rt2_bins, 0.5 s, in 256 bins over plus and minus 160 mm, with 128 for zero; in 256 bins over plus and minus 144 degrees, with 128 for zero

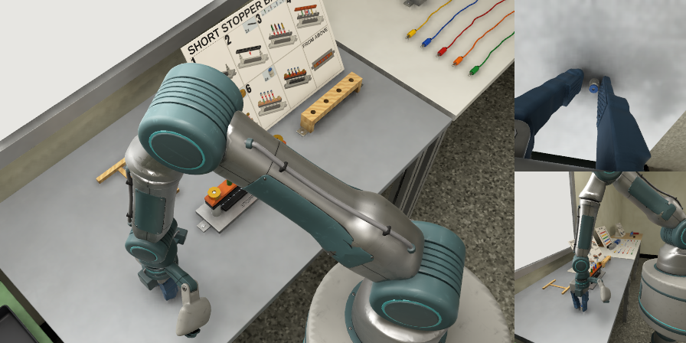R 407 239 14, 1 0 -100, -100 -9 -1, 26. Camera -98 416 1187, 43 -36 -82, -64 -77 0

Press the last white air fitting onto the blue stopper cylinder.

0 129 128 127 128 128 128 254
